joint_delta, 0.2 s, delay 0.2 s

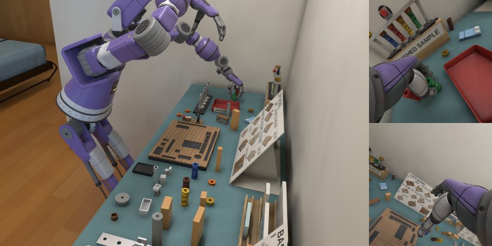R joints 140 20 -61 95 79 -115 69, 462 -26 1304, 0 0 -100, 100 0 0, 96, tips 15 -12 123, 21 106 124, 4 106 125, -13 107 122. L joints -54 117 36 62 144 -20 -33, 558 529 848, 0 0 -100, -100 0 0, 19, tips 15 -30 124, 24 -63 125, 6 -64 125, -10 -40 66. Torso joints 432. Base. Camera 688 -1196 1552, -21 86 -47, 96 27 6

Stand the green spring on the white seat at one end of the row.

L500500499500500500500481t503469487i497515495m499515494r500500497 B500500500
